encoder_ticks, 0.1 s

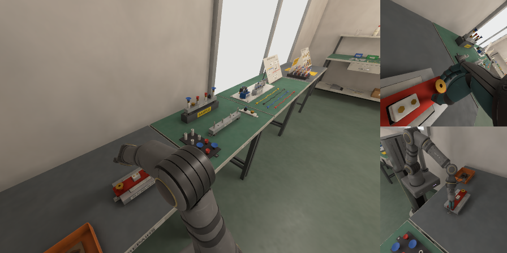R joints -17 16 -3 108 -46 48 94, 508 17 66, 0 0 -100, 63 -78 0, 41, tips 12 12 104, 18 65 105, 3 66 105. Torso joints 496. Base. Camera 14 111 625, 69 -44 -58, -54 -84 0
1858,2231,2011,3277,1529,2595,3114,41,12,12,104,18,65,105,3,66,105,496,0,0,2048

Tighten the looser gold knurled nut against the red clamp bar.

1859,2225,2012,3273,1534,2602,3105,42,13,10,104,18,68,105,3,69,105,496,0,0,2048
